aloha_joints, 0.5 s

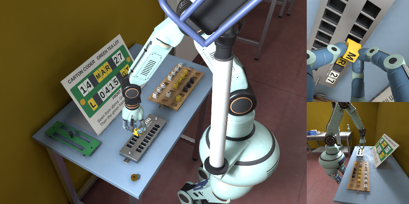R joints -42 21 123 -11 31 40, 284 268 69, 0 -1 -100, 98 20 0, 10, tips 0 -26 147, 6 4 146, -6 4 146. Torso joints 283. Base. Camera -329 809 1049, 48 -52 -71, -74 -68 0
[-0.737, 0.361, 2.149, -0.190, 0.547, 0.691, 0.07, 0.000, -0.026, 0.147, 0.006, 0.004, 0.146, -0.006, 0.004, 0.146, 0.283, 0.000, 0.000, 0.000]

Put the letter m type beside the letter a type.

[-0.732, 0.388, 2.155, -0.194, 0.512, 0.693, 0.00, 0.000, -0.014, 0.142, -0.003, -0.004, 0.139, 0.003, -0.004, 0.140, 0.283, 0.000, 0.000, 0.000]
